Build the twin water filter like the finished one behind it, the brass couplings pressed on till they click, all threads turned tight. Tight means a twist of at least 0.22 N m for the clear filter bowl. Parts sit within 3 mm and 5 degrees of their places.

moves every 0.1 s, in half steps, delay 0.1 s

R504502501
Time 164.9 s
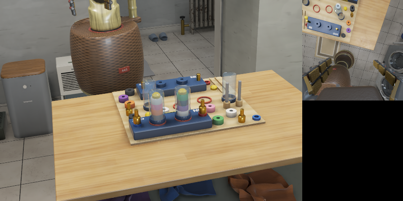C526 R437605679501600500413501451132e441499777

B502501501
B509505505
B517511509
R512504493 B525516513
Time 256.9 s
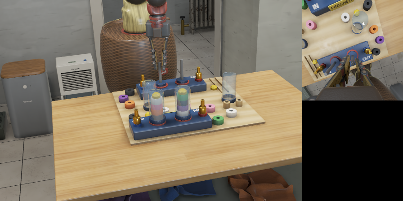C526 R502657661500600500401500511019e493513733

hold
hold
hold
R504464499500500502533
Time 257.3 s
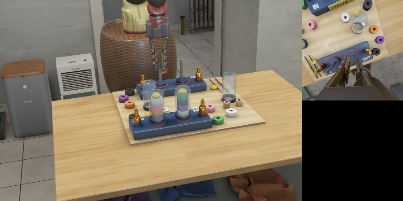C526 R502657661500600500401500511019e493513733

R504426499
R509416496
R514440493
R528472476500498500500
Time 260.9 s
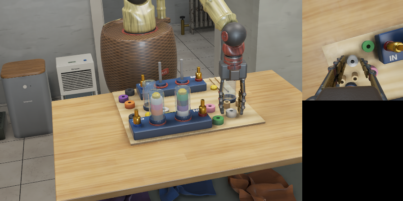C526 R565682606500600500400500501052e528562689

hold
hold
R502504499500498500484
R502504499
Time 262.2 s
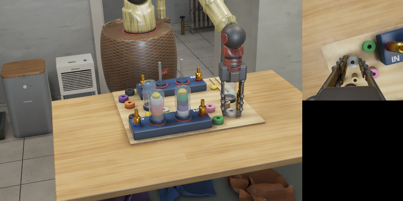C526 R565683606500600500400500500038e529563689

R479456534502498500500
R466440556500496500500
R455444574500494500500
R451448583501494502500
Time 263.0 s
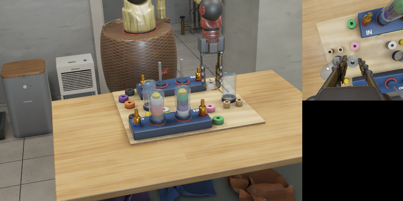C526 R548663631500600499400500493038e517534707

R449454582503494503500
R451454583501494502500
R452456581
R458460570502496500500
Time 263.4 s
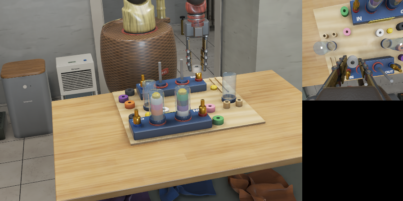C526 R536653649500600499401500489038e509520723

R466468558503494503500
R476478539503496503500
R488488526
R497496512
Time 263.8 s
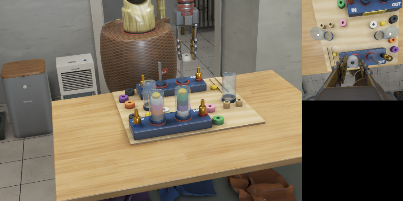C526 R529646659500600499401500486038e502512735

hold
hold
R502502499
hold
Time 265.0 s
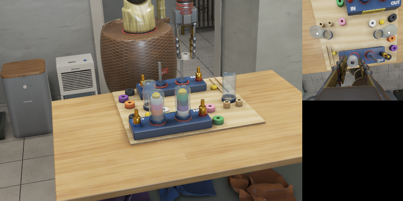C526 R528646660500600500401500486038e501511736

hold
hold
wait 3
R494506515
R485510529
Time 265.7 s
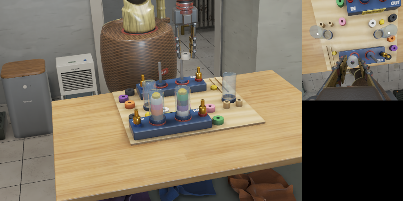C526 R528646661500600500401500486038e501511736

R484514531
R490516522
R498516510
R502516500
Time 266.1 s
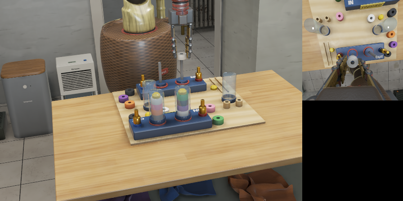C526 R524648666500600500401500486038e500510740

R505514497
R504512499
R504508501
hold
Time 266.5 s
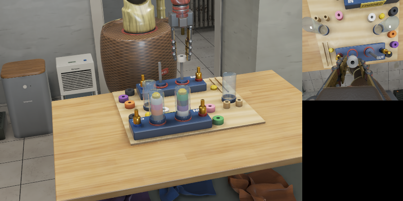C526 R525650666500600500401500486038e500511738

hold
hold
R504524499
R504548499
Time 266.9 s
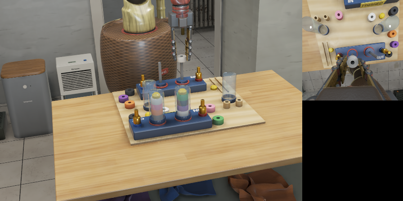C526 R525650666500600500401500486038e500511738

R504564499
R505566497
R502564500
R501558502
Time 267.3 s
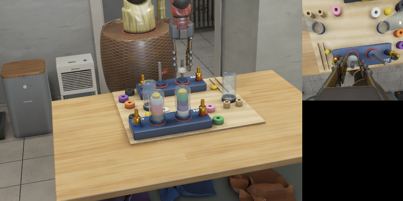C526 R525663666499600500401500486038e503515732

R504544501
R504532501
R504516499
hold
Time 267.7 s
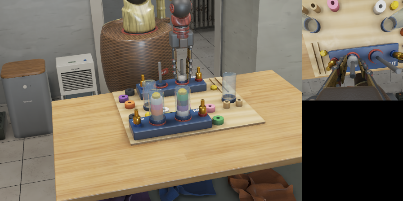C526 R524671666500600500401500486038e505519727

hold
R504508499500500500508
hold
hold
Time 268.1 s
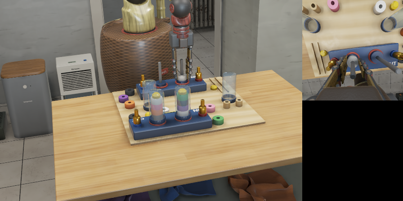C526 R524671666500600500401500486038e505520727

hold
hold
hold
hold
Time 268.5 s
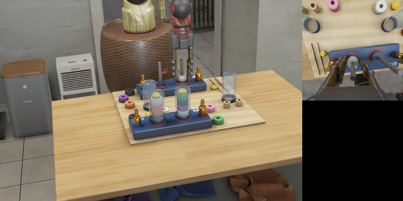C526 R525671666500600500401500486046e505520726

hold
hold
R504470499500500500506
R502436500
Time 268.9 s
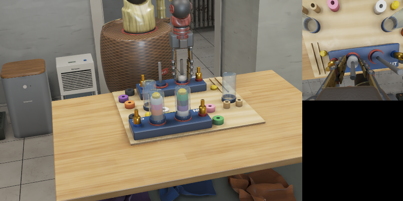C526 R524671666500600500401500486046e505520727

R498404500500498500500
R490398500
R470404489
R447424481
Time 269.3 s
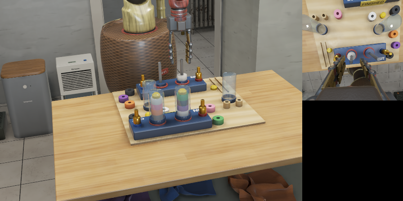C526 R522651666500600499401500485052e500512737

R422458475
R402486470501500502500
R392502470
R391506467501498502500
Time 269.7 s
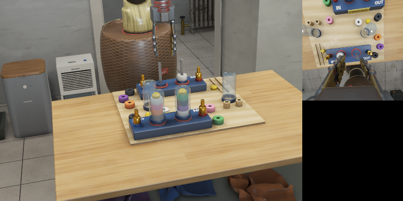C526 R505643660501600500401501485052e493508741

R394520470
R398538471
R404554473
R412566475499498504500
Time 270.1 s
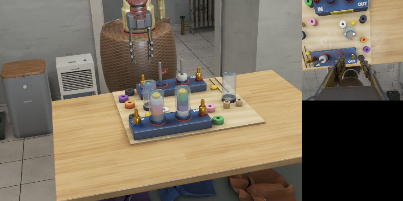C526 R483647653501600501401501484052e486510736

R426582476
R443594482
R460594488
R471582493500498502500
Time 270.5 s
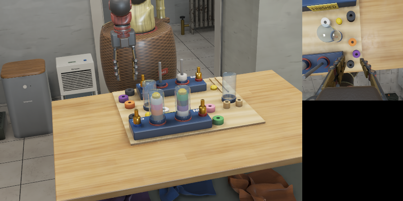C526 R468664649500600501401501484052e479517723

R483560494
R490542498
R499522498
hold
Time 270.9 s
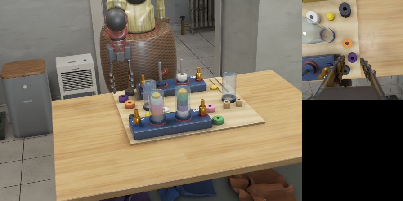C526 R464675648500600501401500483052e476524715

R504502499
hold
hold
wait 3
R505522497
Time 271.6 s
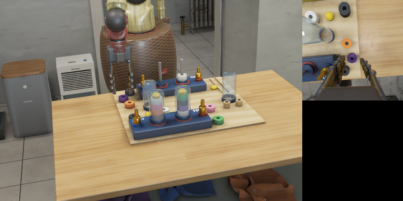C526 R464675648500600500401500483052e476524715

R507540496
R507546496
R505532497
R504518501
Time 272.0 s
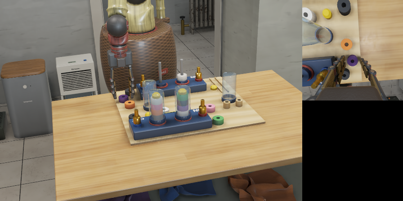C526 R464681647500600501401500483052e476528711

hold
hold
hold
R502502499500500500484
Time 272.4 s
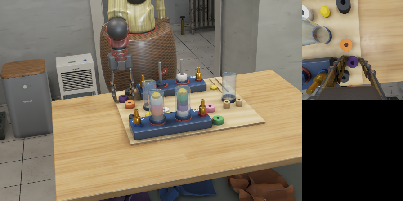C526 R464683647500600500401500483052e476529710

hold
hold
hold
hold
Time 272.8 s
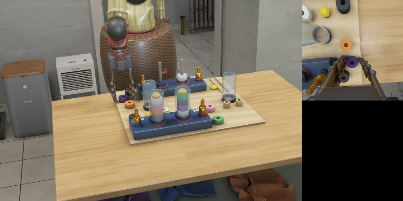C526 R464683647500600500401500483051e476529710

hold
hold
R504502499
R504502499500500500497
hold
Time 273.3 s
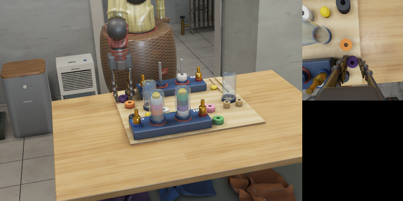C526 R464683647500600500401500483038e476529710

hold
hold
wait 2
R514472501
R528440505
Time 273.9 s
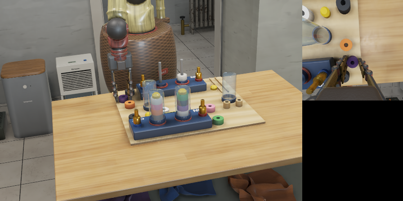C526 R464683647500600500401500483038e476529710

R542412506
R551406510
R562406509
R572414509
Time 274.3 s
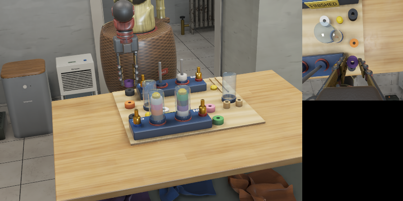C526 R472664649500600499402500483038e480520721

R585428512
R598440513
R607456516
R613468517
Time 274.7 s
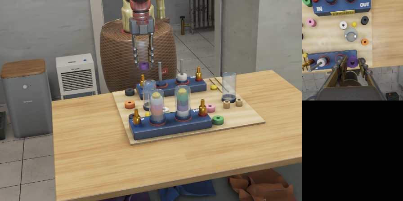C526 R489649652500600499401500483038e487512732

R615482518
R613494517
R601502514
R587502513
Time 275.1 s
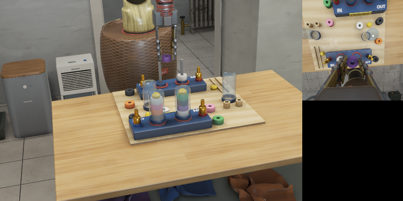C526 R512645656499600500402499483038e494510736

R564502509
R542502506
R522504501
R510504500
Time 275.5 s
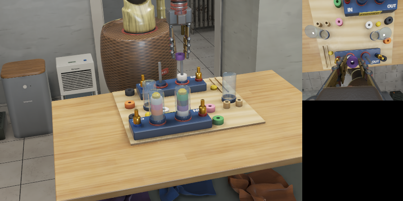C526 R523645659499600500402500483038e499511736

hold
hold
hold
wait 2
R508506518
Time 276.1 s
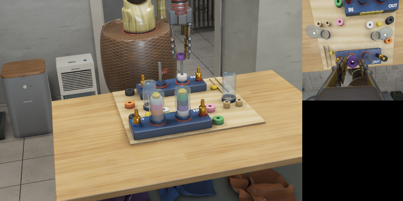C526 R523645659500600500402500483038e499511736

R512510536
R513514538
R510516527
R507518512
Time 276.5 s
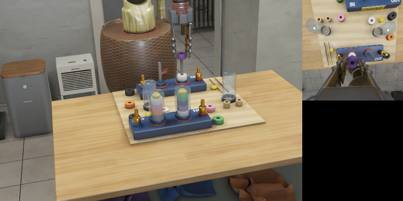C526 R525647665500600500402500483038e499510739

R504516501
R505514497
R504512499
R504508501
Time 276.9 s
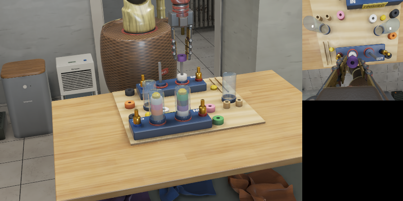C526 R525650666500600500402500483038e500510738

hold
hold
hold
R504528499
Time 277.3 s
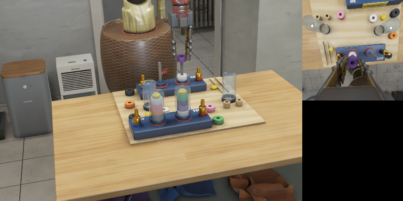C526 R525650666500600500402500483038e500511738

R504552499
R504568501
R504564499
R504552501
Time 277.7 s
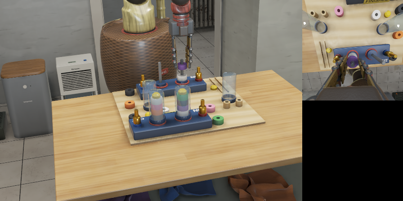C526 R525660666500600501401500483038e502514733

R502536500
R502518500
hold
R504506501
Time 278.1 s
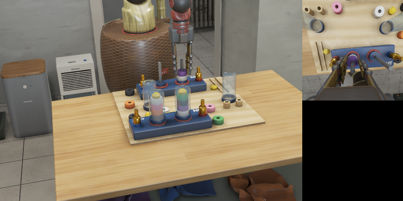C526 R525665666500600500401500483038e504517729

hold
R504506501500500500508
hold
hold
hold
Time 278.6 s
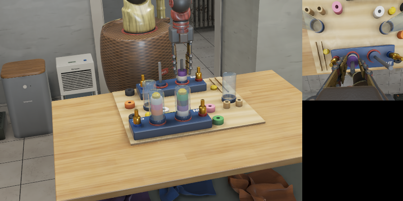C526 R525666666500600500401500483039e504517730

hold
hold
hold
hold
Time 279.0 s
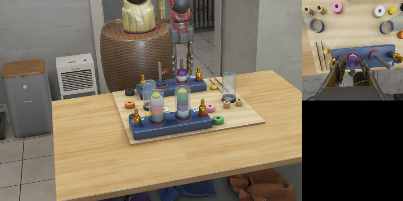C526 R525666666500600500401500483046e504517729

hold
R504472499500500500506
R503438497500498502500
R497408489500496502500
R486404480502494500500
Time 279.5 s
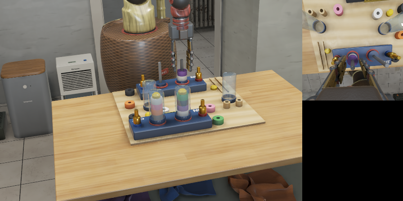C526 R525660666500600500402500482046e502514733

R466426455502494500500
R447458432502492500500
R436490417501492502500
R433506410500494502500
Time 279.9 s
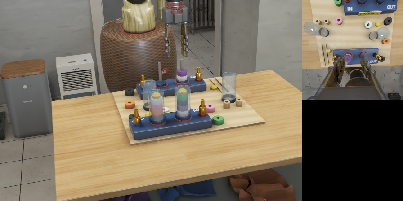C526 R518644658501600500403501477052e497510736

R430514413500494502500
R430514415500492502500
R430514415498492501500
R430516413498494501500
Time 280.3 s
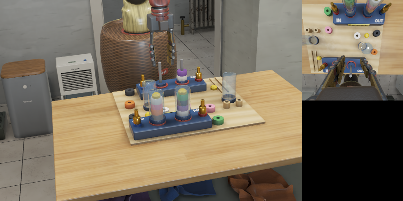C526 R503645639500600501404501472052e493515724

R430518413500494502500
R432520414500492502500
R436530417498492501500
R441548428498492501500
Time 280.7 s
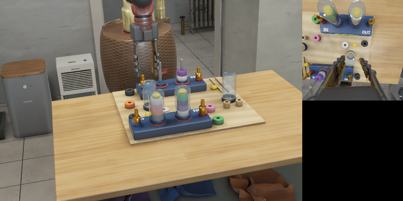C526 R488648620501600501405501467052e488523710

R457576447498494501500
R472596462498494501500
R483596475498492501500
R490582481498492501500
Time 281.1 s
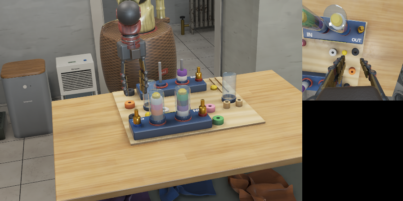C526 R478662608501600501407501463052e483535697

R495560486
R498540493
R499518496
hold
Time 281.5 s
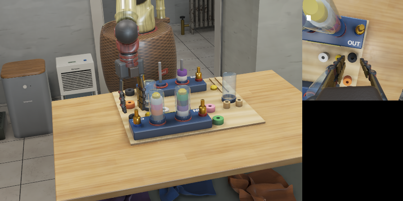C526 R476675605500600500409501459052e482543691

hold
hold
hold
hold
hold
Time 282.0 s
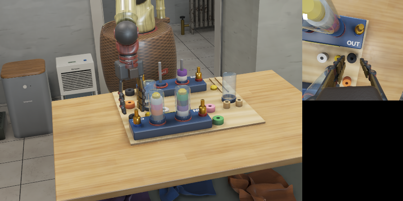C526 R476675605500600500409500460052e482543691

hold
hold
hold
R504502501
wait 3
R506522499
R506542499
R506546499
